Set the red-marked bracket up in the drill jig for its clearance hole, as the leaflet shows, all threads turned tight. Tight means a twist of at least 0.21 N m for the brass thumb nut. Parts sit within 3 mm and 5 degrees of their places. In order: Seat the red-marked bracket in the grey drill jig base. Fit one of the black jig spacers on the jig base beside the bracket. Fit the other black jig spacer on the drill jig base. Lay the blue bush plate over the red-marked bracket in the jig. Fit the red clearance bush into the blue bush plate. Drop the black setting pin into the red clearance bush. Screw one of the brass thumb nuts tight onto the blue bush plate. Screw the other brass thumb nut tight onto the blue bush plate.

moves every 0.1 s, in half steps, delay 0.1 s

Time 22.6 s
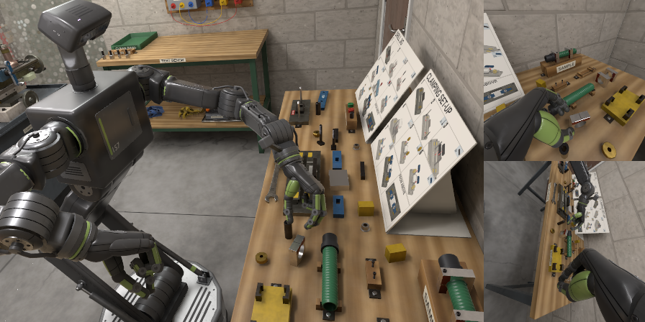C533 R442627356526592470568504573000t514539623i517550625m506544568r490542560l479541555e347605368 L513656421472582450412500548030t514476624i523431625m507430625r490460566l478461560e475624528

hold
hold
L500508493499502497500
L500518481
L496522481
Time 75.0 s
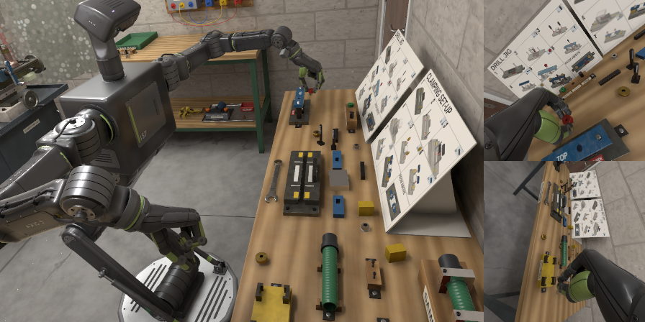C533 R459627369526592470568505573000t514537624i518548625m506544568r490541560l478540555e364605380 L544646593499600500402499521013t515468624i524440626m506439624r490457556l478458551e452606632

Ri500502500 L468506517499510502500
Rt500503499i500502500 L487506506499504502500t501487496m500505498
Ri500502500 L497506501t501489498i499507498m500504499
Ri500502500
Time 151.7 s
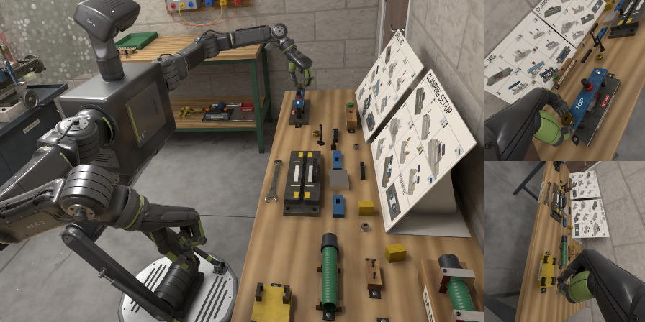C533 R459627369526592470568505573000t514537623i519548625m506544568r490541560l478540555e365606380 L539652621499600499428500569023t517472624i523434625m506434625r490459557l478459551e450606633

Ri500503500 L499498497502442501500m500498500
Ri500503500 L496498500502416501500
Ri500502500 L496496500501412498500
Ri500502500 L498496499501416498500
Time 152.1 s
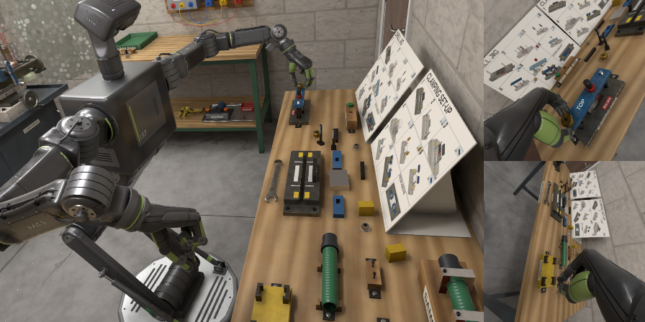C533 R459627369526592469568505573000t514538623i519548625m506544568r490541560l478540555e365607380 L539652620498600500414499551028t515475624i523432625m506432625r490459558l478460552e446606635

L499498497500416500500i500501500e481506507
Re497492501 L501500498500414500500e494508501
L500500500501410498500
L500496500501406498500
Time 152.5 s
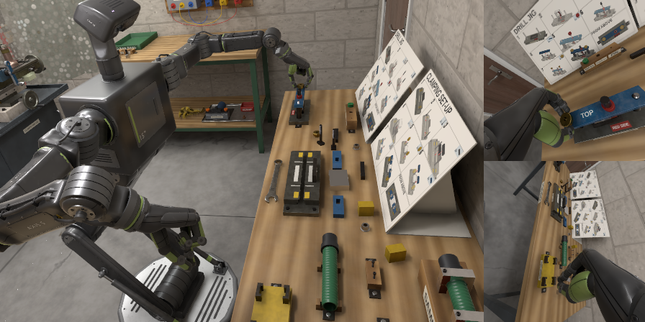C533 R459627369526592470568505573000t514538623i519548625m506544568r490541560l478540555e365607380 L539652620499600499400499490027t515474624i523432625m506431625r490459558l478460552e441607637

L497500501502400501500t500498500i500501500r500501508l501501507
L500498500502394501500t500490498i500505499m500505499r500501506l501501505
L500498500500432500500t501482495i499510498m500509497r499500502l501500502
L500500500500516500500t502480493i499511497m500510496r500500497l501500498
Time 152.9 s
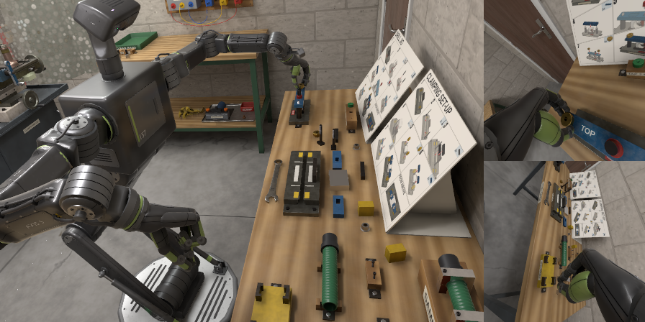C533 R459627369526592470568505573000t514538623i519548625m506544568r490541560l478540555e364606380 L539652620500600499433500426024t515472624i524433625m506432625r491460564l479461557e451605633

L499500502499580502500t504482495m500509497r500500497
L496498502500600500500t504480494m500509497r500500497l500500498
L499498502500600500500t502485496i499507498m500507498r500500497l500500498
L500498500498592499500t501483495i498509498m500508498l500499498
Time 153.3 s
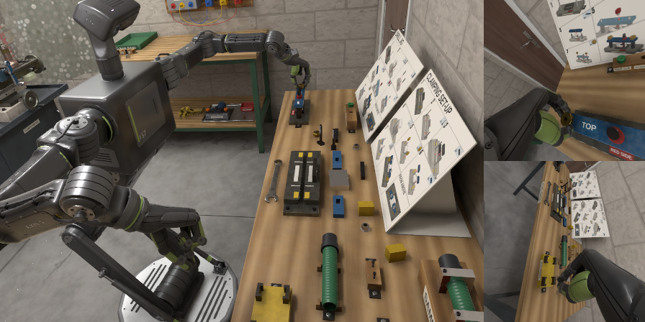C533 R459627369526592470568505573000t514538623i519548625m506544568r490541560l478540555e364606380 L539652620500600500406500466021t516470624i524434625m506434625r490460560l479461555e442606636

L500498500498586499500t501481494i498510497m500509497r500499497l500499498
L501498498498584499500t501479494i498511497l500499498
L501498498500584500500t501480493
L501498498500584500500t501484496i499508498m500507498
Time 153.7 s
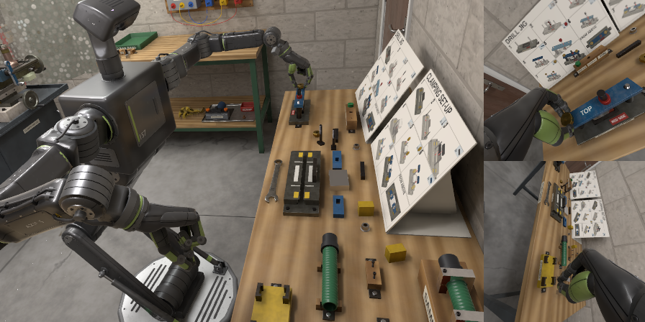C533 R459627369526592470568505573000t514538623i519548625m506544568r490541560l478540555e364606380 L539652620500600499402500522021t516471624i524435625m506434625r490459557l479460552e441606637

L501498498500590500500t500495498i500502499m500502499
L499498497498592499500t500501500i500499500m500499500r500500501l500500501
L499498497498538499500t500502500i500497500m500497500
L499498497500464500500
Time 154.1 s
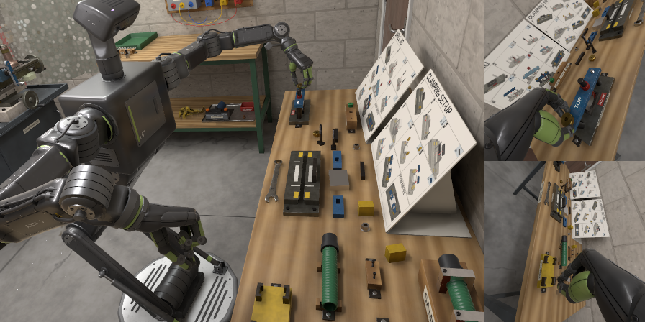C533 R459627369526592470568505573000t514538623i519548625m506544568r490541560l478540555e364606380 L539652621499600500435500576024t517473624i524434625m506434625r490459557l478459552e453605632

L496498500502420501500
L494498498500414500500
L497498498501416498500e460510515
Re500502500 L498498499500416500500r500501501l500500501
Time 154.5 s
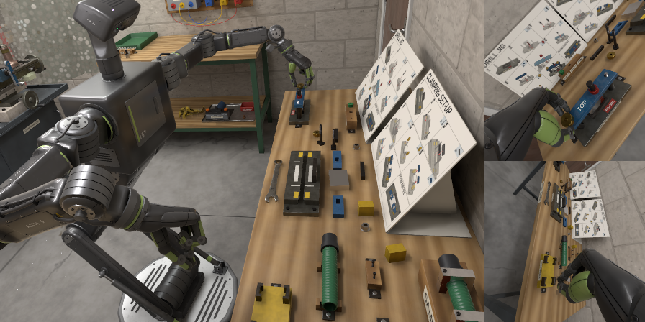C533 R459627369526592470568505573000t514538623i519548625m506544568r490541560l478540555e364606380 L539652620499600499409500542028t516474624i524431625m506432625r490459558l478459553e444606636

L501498498500416500500t499501500r500500502e493502503
L501498498500414500500r500500502l500500502
L500500500502408501500r500500502
L499498502502402501500t499497500i500504500m501504500r500501507l501501506
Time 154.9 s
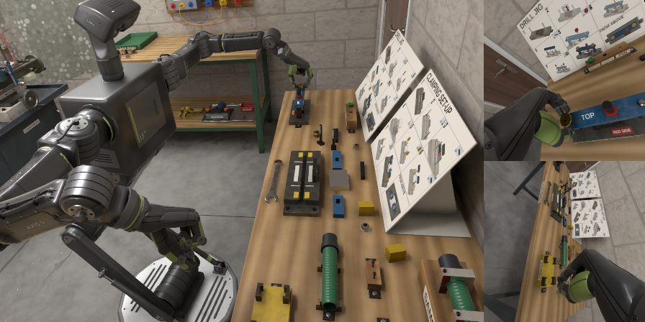C533 R459627369526592470568505573000t514538623i519548625m506544568r490541560l478540555e365607380 L539652620500600499402500481028t516474624i524431625m506431625r490459560l478459554e441607637

L500498500501396498500t500495499i499503499m501502499r500500505l501501505e562492473
L500498500501406498500t501487497i499506499m500505498r499499501l501501501
L500500500502480501500t502480494i498509497m499509496r500500497l500500497
L499500502501562503500t503479494m499509497r500500497
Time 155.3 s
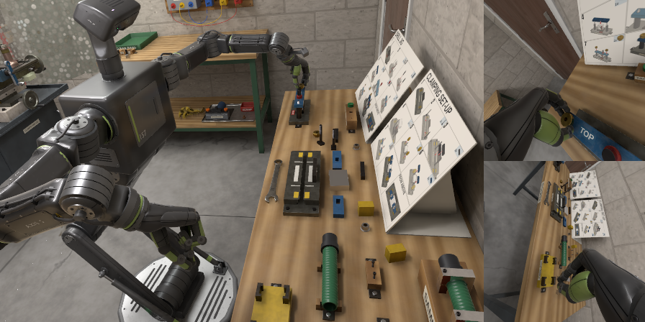C533 R459627369526592469568505573000t514538623i519548625m506544568r490541560l478540555e364606380 L539652620501600499439500421024t515472624i524434625m506433625r490460565l479461559e453606632

L496498502499596502500t503479493i499509497m500510497r500500497l501500498e438506527
L498498503498600499500r500500497l501499498
L501498503498596499500t500481494l501499498
Re500498500 L502498501498588499500r500499497l500500498e482506505
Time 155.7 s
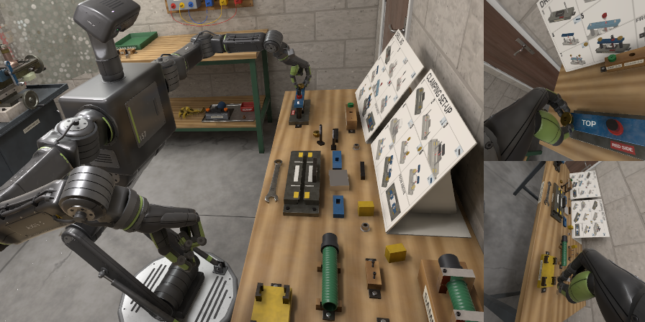C533 R459627369526592470568505573000t514538623i519548625m506544568r490541560l478540555e365607380 L539652620499600500406499467021t517470624i524434625m506434624r490460561l479460555e443606636

L500498500498586499500l500500498
L501498498498586499500
L501498498498584499500t499481494m500509497r499499498
L501498498498588499500t500491498i499504499m500504499r500500499
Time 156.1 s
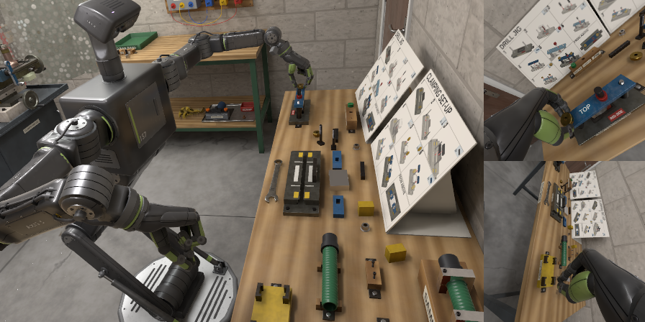C533 R459627369526592470568505573000t514538623i519548625m506544568r490541560l478540555e365606380 L539652620499600500405499530021t516471624i524434625m506434625r490459558l479460552e442607636

L501498498498592499500t501500500i500499500m500499500r500500501l500500501e567488469
L501498498498580499500t500502500i500497500m500497500
Ri500502500 L500498496499546497500r500500501
L499498497501514498500i500499500m500499500
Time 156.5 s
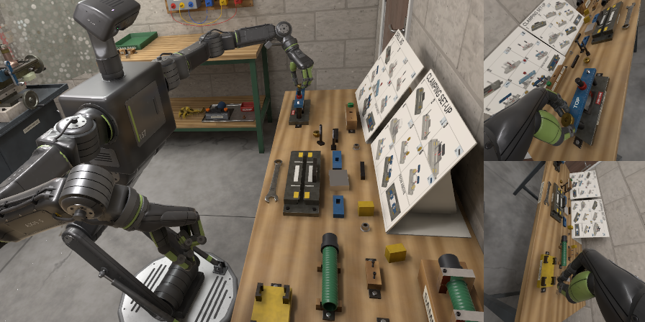C533 R459627369526592469568505573000t514538623i519548625m506544568r490541560l478540555e364605380 L539652620499600499441500581025t518473624i524433625m506433625r490459558l479460553e455605631

Li500502500m500501500
Li500502500
L498500499502484501500t498497499
L500500500502448501500
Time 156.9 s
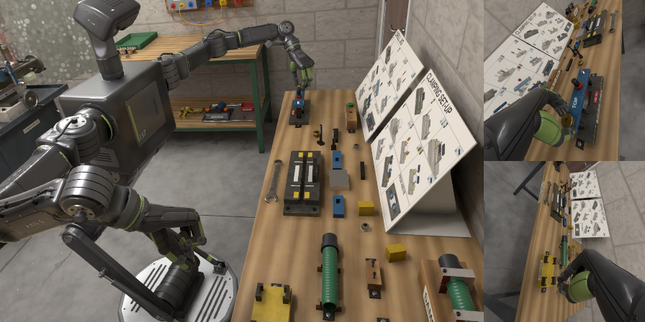C533 R459627369526592470568505573000t514538623i519548625m506544568r490541560l478540555e364605380 L539652620500600499446501584027t517475624i524433625m506432625r490459558l479460553e456605630

L497498501500420500500
L496498500500414500500t499497499
L498498499500416500500t500497499
L500498500501418498500t501497500
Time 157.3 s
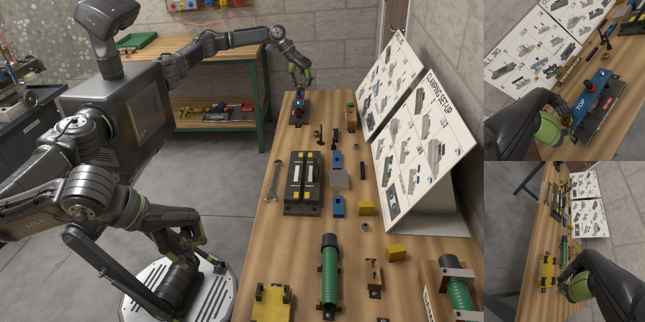C533 R459627369526592470568505573000t514538623i519548625m506544568r490541560l478540555e364605380 L539652620499600500413499549026t515474624i524433625m506432625r490459558l479460553e445606635

L500498500501418498500
L500498500500418500500
L498498499500414500500t502497500
L500498500500406500500
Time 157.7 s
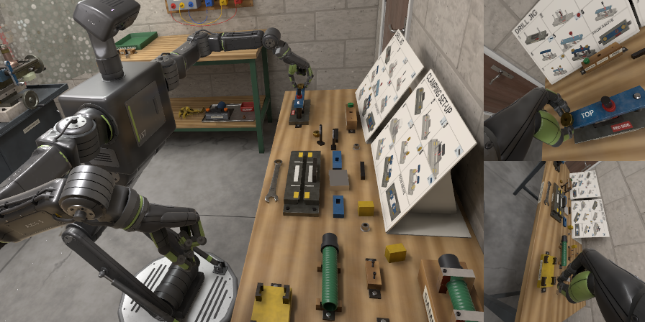C533 R459627369526592470568505573000t514538623i519548625m506544568r490541560l478540555e364605380 L539652620500600499402500482025t515473624i524433625m506432625r490459558l479460553e442605636

L500500500500400500500t500494499i499502500m501503499r500501507l500501506
L500498500502394501500t500487496i499506499m500506498r500500505l500501504
L500498500503432499500t501479493i498510497m500510496r499499500l500499500
L500498500500516500500r500500497l501499498
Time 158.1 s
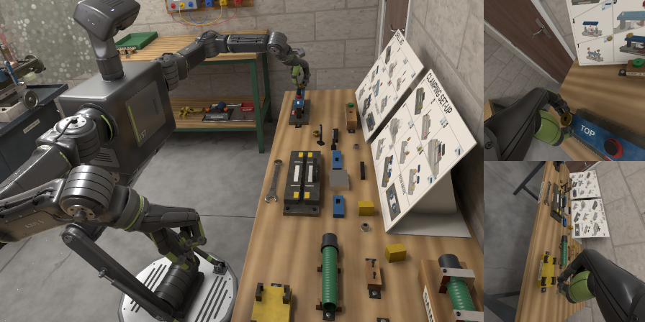C533 R459627369526592470568505573000t514538623i519548625m506544568r490541560l478540555e364605380 L539652620500600499433499426023t515471624i524433625m506432625r490460563l478461557e451606633

L499498502499580502500t504480494i499510498m500511497r500500497l501499498
L498498503498602499500m500510497r500499497l501499498
L499498502498600499500i499510497r500499497
L500498500498590499500t501479493m500509497l500500498e472504511
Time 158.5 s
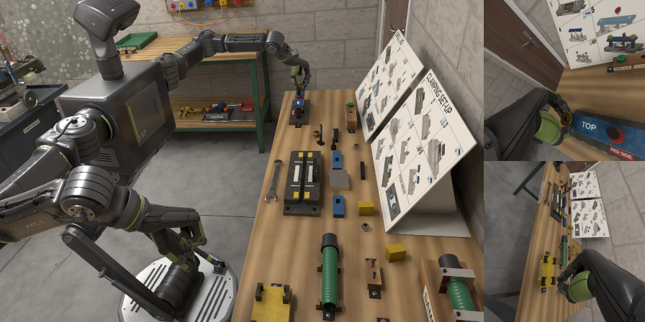C533 R459627369526592470568505573000t514538623i519548625m506544568r490541560l478540555e364605380 L539652620500600499410500457022t516470624i524434625m506434624r490459560l479459554e444605636

Re500500500 L501498498498584499500r500499498l500500498
L501498498500582500500
L501498498500580500500
L501498498498582499500t500482494i499509498m500507497r499499499l500499499
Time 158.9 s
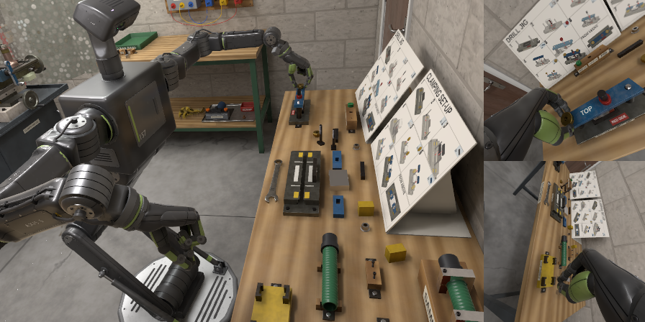C533 R459627369526591469568505573000t514538623i519548625m506544568r490541560l478540555e364605380 L539652620499600499402499520022t516471624i524434625m506434625r490458557l479459552e441605637

L500498496498586499500t499492498i499504499m500503499r500500499l500499500
L499498494500594500500t497500500i500499500m500499500r500501500l500500501
L499496497500554500500t496502500i500497500m500497500r500501501l500501501
L499498497500478500500t497504500i500496500m500495500
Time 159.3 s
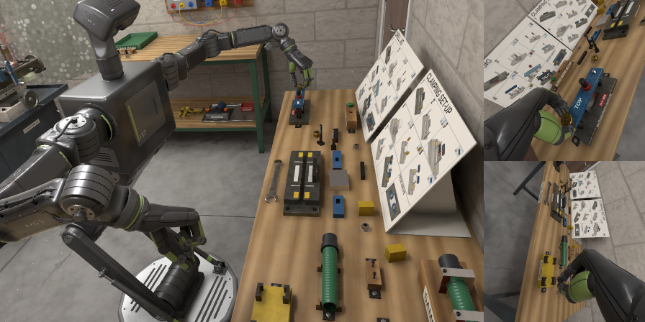C533 R459627369526592470568505573000t514538623i519548625m506544568r490541560l478540555e364605380 L539652620499600500437500578024t520473625i524433625m505434625r490458556l478458552e454606632

L499500502502424501500i500498500m500496500
L494498501500412500500i500499500
Re500498500 L496496500501416498500e456502517
L498498499501418498500t499502499i500499500r500500502l501500501
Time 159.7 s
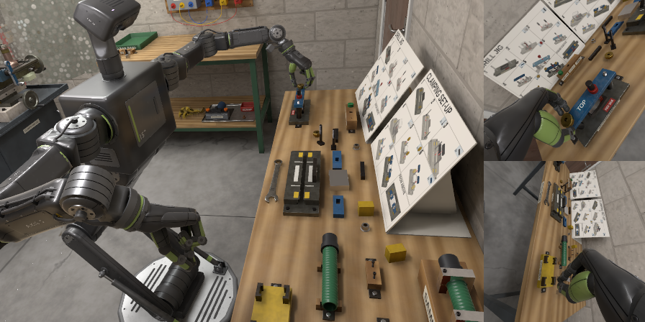C533 R459627369526592470568505573000t514538623i519548625m506544568r490541560l478540555e364605380 L539652620499600499410499544031t517476624i524430625m505430624r490458557l478459552e444605636

L501498498500418500500t499502500m501499501r500501504l501501504
L500500500500416500500t499502500i500498500r500501503
L501498498501412498500l500500503
L500496500501432498500t499496500i500503500m500505500r500501506l500501504
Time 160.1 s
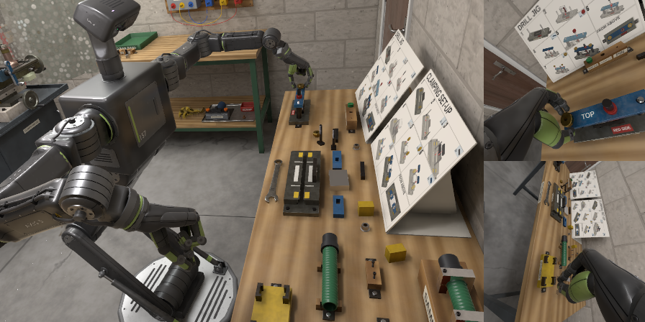C533 R459627369526592470568505573000t514538623i519548625m506544568r490541560l478540555e364605380 L539652620500600499401500484034t516477624i524429625m506429625r490459561l479460555e441606637

L500498500500468500500
Lt499496500m500505500r500500504
L499498502500504500500t500496500i500503500m500501500
L497498501500506500500t500499501i500503501
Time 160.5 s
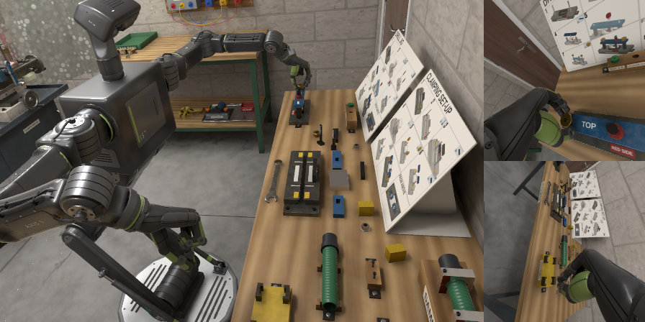C533 R459627369526592470568505573000t514538623i519548625m506544568r490541560l478540555e364605380 L539652620500600499411500455027t515474624i524432625m506433626r490460566l478461559e444606636

L497498501500506500500t500501500i500503501
L499498502500518500500t500496499i499500500m500503499
L499500502500540500500t501487496i499504498m500508497r500500498l501500498
L498498499500558500500t502479494i499508497m500511496r500500497
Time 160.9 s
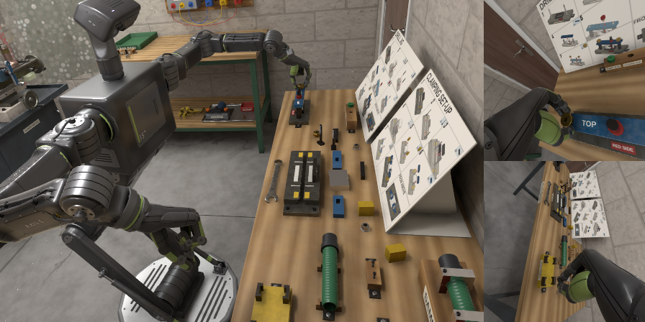C533 R459627369526592470568505573000t514538623i519548625m506544568r490541560l478540555e364605380 L539652620500600499406500466025t516473624i524434626m506433625r490460566l478461559e442605636

L498498499500564500500t501478493i499510497m500511496r500500497l501500497
L501498498498564499500t498482494i499509497m500509496r500500497
L499496497500564500500t495480493i499510497m500510496r500500497l501500498
L500496500500564500500r500500497l500500498
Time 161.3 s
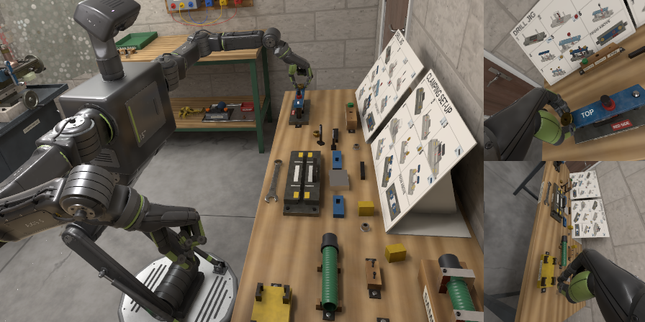C533 R459627369526592470568505573000t514538623i519548625m506544568r490541560l478540555e364605380 L539652620500600499400500506021t521471624i524435625m506435625r490460563l479461556e441605637

L500496500500564500500t492481494r500500497l500500498
L500496500498566499500t490481494i499508498l500500498
L498496499498566499500t488481493m500509497r500499497l500499498
L501496503501566498500
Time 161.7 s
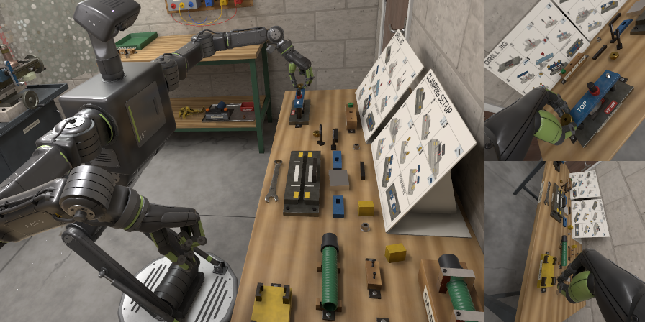C533 R459627369526592470568504573000t514538623i519548625m506544568r490541560l478540555e364605380 L539652620499600499417500556019t523470624i524437624m506435624r490460559l479461554e448606634

L502498501500564500500t488481493i499505499l500499498e555496473
Re498500499 L502498501500550500500t487481493r499499499
Re502506501 L503498502501526498500e526496485
Lt485482493m500510496r500499499l500499499
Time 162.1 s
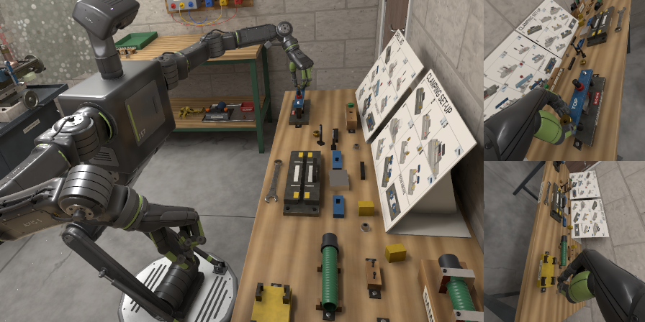C533 R459627369527591470568504573000t514538623i519548625m506544568r490541560l478540555e364604380 L538652620499600499444500583017t523469624i523438624m506435625r490459557l479460552e455606631

hold
hold
L505498503502498501500t492491497i500501499m500506498
L507498504502496501500t501500500i500499500m500501500l500501500
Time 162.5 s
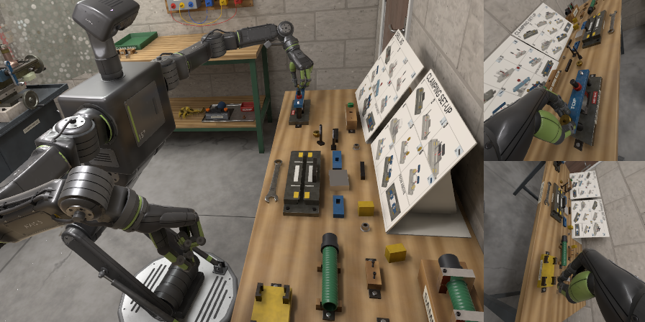C533 R458627369526592470568504573000t514538623i519548625m506544568r490541560l478540555e364605380 L538652620499600499446500584017t522468624i523439624m506435625r490458556l478459551e456606630

L507498504500496500500t500502500i500498500m500498500
L503498502501490498500t499504500i500496500m500496500
L501500503502460501500t495506500i500493500m500493500r500501502l500500501
L500500504502428501500t491507500i500493501m500495500r500501504l501501505
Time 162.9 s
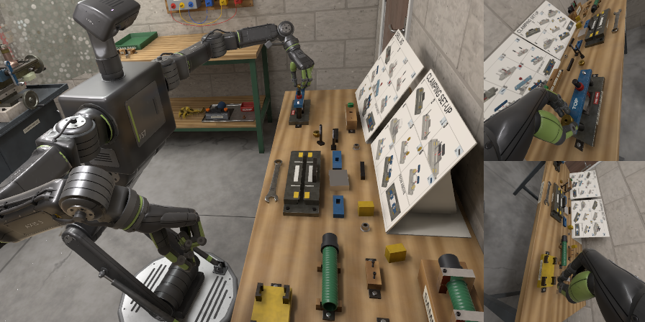C533 R459627369526592470568505573000t514538623i519549625m506544568r490541560l478540555e364605380 L539652620500600499443501582022t526472624i523436624m506433625r490458556l478459551e455606631

L496500502502416501500t489506500m501497500l501501504
L496498500501416498500t493503500r500501506
L498498499501416498500t498501500l500500504
L499498497500418500500t500499500i500499500r500500504
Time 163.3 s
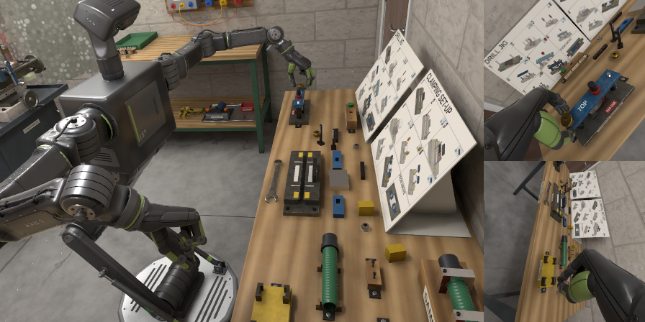C533 R459627369526592470568505573000t514538623i519549625m506544568r490541560l478540555e364605380 L539652620499600500407500538035t515479624i523429625m506428625r491459561l479461555e443606636

L499498497500418500500r500500502l500500504
Rt501503499i499501499 L500498500500416500500i500502500m500502500r500500502
L500498500500438500500t500496500i500504500m500505500
L497498501i500504500
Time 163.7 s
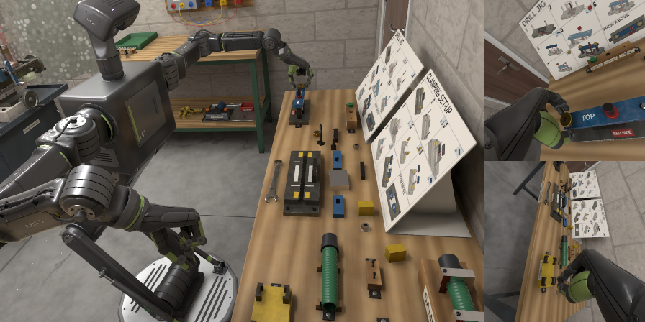C533 R459627369526592470568505573000t514538623i518548625m506544568r490541560l478540555e364605380 L539652620500600499404500471034t515478624i523430625m506429625r491460566l478461560e443605636

L496498500500498500500i500504500m500505500
Ri500502500 L496498500500504500500t500497501i500504500m500501500
L497498501500506500500i500499500
L497500501500506500500t500496500m500500499
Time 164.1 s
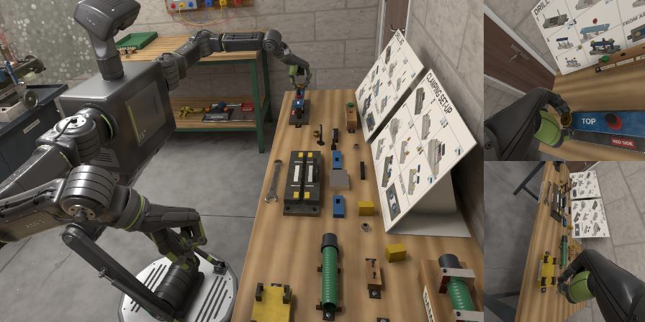C533 R459627369526592470568505573000t514537623i518548625m506544568r490541560l478540555e364605380 L539652620500600499405500468027t515474624i524433626m506432626r491460566l478461560e442605636

Ri500502500 L497498501500520500500t500496499i500504499m500504499
Ri500502500 L497498501500542500500t501486496i499510498m499509497r500500498l501500498
Ri500502500 L499498502500556500500t502478492i498514496m499513495r500500497
Ri500502500 L497498501500560500500t502474490i498516495m500515494l501500497
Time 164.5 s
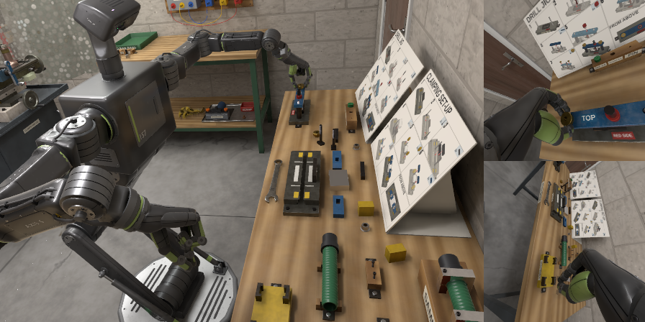C533 R459627369526592470568505573000t514537623i518548625m506544568r490541560l478540555e364605380 L539652620500600500401500484023t516471624i524433625m506433625r491460566l479461559e441605637

Rt501503499i500502500 L497498501498558499500t500472489i498517495r500500497
Ri500502500 L498496499497558501500t497473489m500513495r500500497l500500498
Ri500502500 L498496499500558500500t494474489l500500498
L500496500500560500500t492474489r499500497l500500498
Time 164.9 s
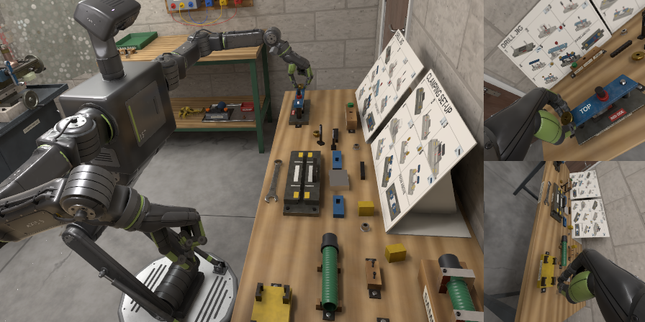C533 R459627369526592470568505573000t514537623i518548625m506544568r490541560l478540555e364605380 L539652621500600499404500526020t522469624i524433625m506435625r491460562l479461556e441605637

L500496500500560500500
L499496497500560500500t492475490i498518494r500499497l500499498
L499496497500560500500t491474489i498519494m501510496l500499498
Re500502500 L499496497500560500500e556498471
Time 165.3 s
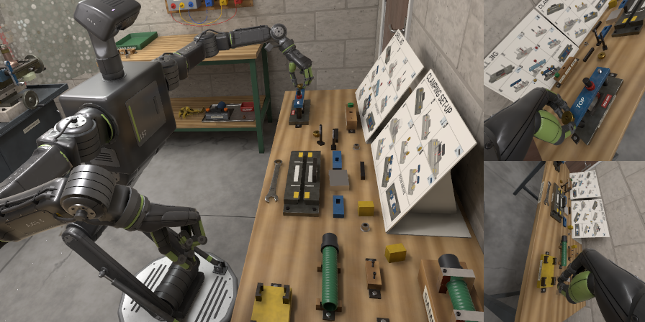C533 R459627369526592469568505573000t514537623i518548625m506544568r490541560l478540555e364605380 L539652621499600500423500564019t522469624i523432626m505437624r490460559l479460554e449606634

L498496496498544499500t489474489m501509496r499499499l500499498
L498496496t487474489m501508497r499499499
Lt485475489i498518494m501507497
Rt501502499i500503500 L496496495502504501500m501506497r500499499
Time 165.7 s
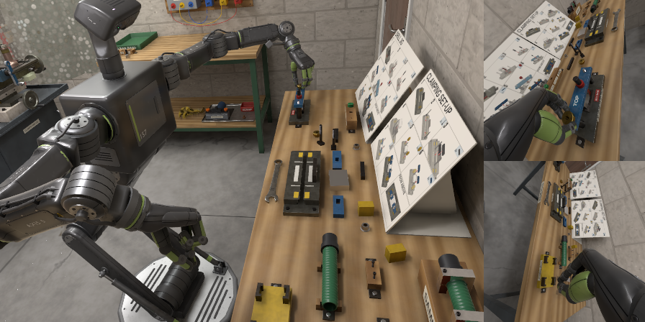C533 R459627369526592470568505573000t514537623i518548625m506544568r490541560l478540555e364605380 L540652622500600499445501583019t521470624i524432626m505439624r490459557l478459551e456606630

Ri500503500 Lt500480492m501504498r500498499
Ri500503500 Lt513487496i498513496m500504497r500499499
L488496500502498501500t512497500i499509497m500501499r500500501l500500501
L487498501502496501500t510510505i500500499m500494502r500503503
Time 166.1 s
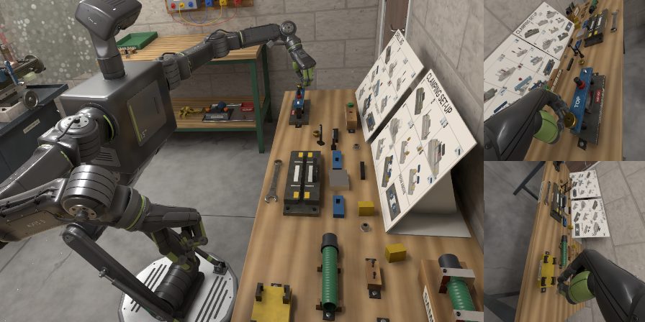C533 R459627369526592469568505573000t514537623i519548625m506544568r490541560l478540555e364605380 L541652620500600499446501584000t504454617i523437625m506442622r490457556l478459551e458605629

Ri500502500 L487500501502496501500t510522507i501493500m501488503r500502506l501502504
L487500501502494501500t510525508i501491501m501488503l501502507
L487504501501470503500t510528507i500492501r500500504
L486508503502436504500t514526506
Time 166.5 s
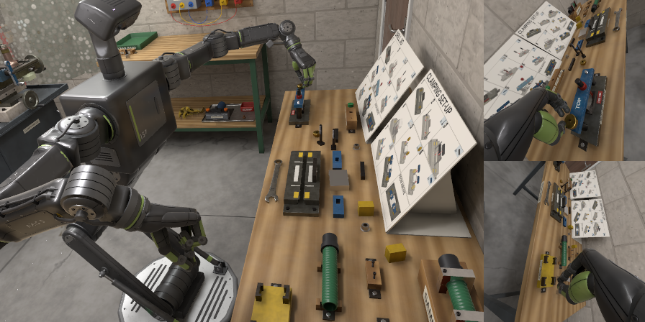C533 R459627369526592470568505573000t514537623i519548625m506544568r490541560l478540555e364605380 L541651620501600499444501583014t504461619i524431625m506432625r490460561l479460555e456605630

L492510502501416503500t515519502i500499500r500500502l500500502
L498500499500414500500t504502500r500500502
L499498497501418498500t498494500r500500502
Rt501503500 L499496497501418498500t496492500r500500502e472502511
